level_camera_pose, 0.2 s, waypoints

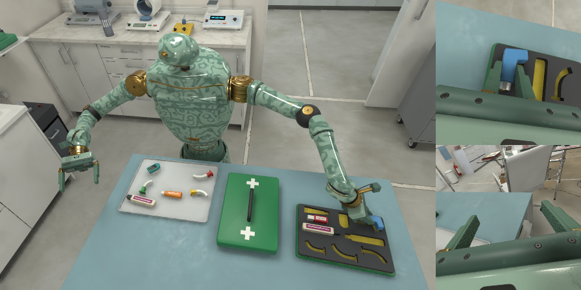R -548 769 567, 26 23 -94, -96 0 -27, 110. L 511 877 467, 67 73 -15, -22 0 -98, 24. Base. Camera 931, -3 72 70, 100 4 0
R363692392526523406404500473110 L628719367567573485478500402024 B500500500

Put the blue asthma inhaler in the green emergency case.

L627720367567573485478500402001
